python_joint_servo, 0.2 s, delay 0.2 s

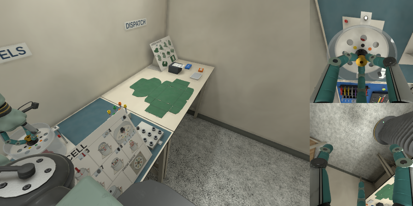R joints 5 116 20 105 -106 133 65, 309 -459 1300, 0 0 -100, 0 100 0, 142, tips 0 -82 147, 71 41 147, -71 41 147. L joints 68 128 -90 101 -104 83 -108, 72 678 1034, 0 0 -100, 57 -82 0, 22, tips 0 20 146, 16 -9 146, -16 -9 146. Torso joints 456. Base. Head 33 40. Camera 94 47 1502, 64 41 -65, 54 -84 0
right.servo_j([0.085, 2.016, 0.346, 1.841, -1.856, 2.313, 1.128])
right.gripper.move(0.142)
right.move_thumb(0.000, -0.082, 0.147)
right.move_index(0.071, 0.041, 0.147)
right.move_middle(-0.071, 0.041, 0.147)
left.servo_j([1.180, 2.233, -1.565, 1.759, -1.808, 1.457, -1.892])
left.gripper.move(0.022)
left.move_thumb(0.000, 0.020, 0.146)
left.move_index(0.016, -0.009, 0.146)
left.move_middle(-0.016, -0.009, 0.146)
torso.move(0.456)
base.move(0.000, 0.000, 0.000)
head.move(0.572, 0.701)

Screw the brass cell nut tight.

right.servo_j([0.082, 2.017, 0.347, 1.839, -1.855, 2.312, 1.128])
left.servo_j([1.178, 2.233, -1.563, 1.760, -1.807, 1.458, -1.900])
left.gripper.move(0.031)
left.move_thumb(0.000, 0.024, 0.147)
left.move_index(0.021, -0.012, 0.146)
left.move_middle(-0.020, -0.013, 0.146)
